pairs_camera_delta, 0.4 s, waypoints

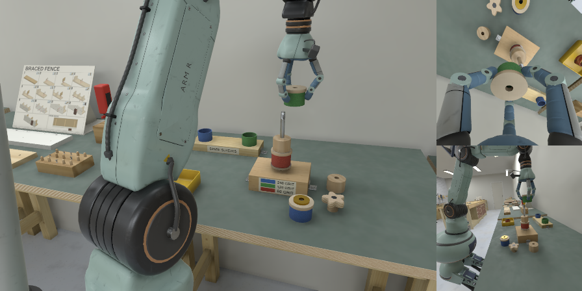R 198 -133 775, 5 91 40, -94 -10 34, 48, tips 0 -32 146, 28 16 147, -28 16 147. Base. Camera 458, -5 -92 -40

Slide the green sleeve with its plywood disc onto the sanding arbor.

position x=-26 y=+11 z=-1 rotation rx=-0.2 ry=-0.2 rz=+0.3 grip=-15 thumb thumb_x=+0 thumb_y=+8 thumb_z=-3 index index_x=-11 index_y=-6 index_z=-4 middle middle_x=+9 middle_y=-6 middle_z=-3
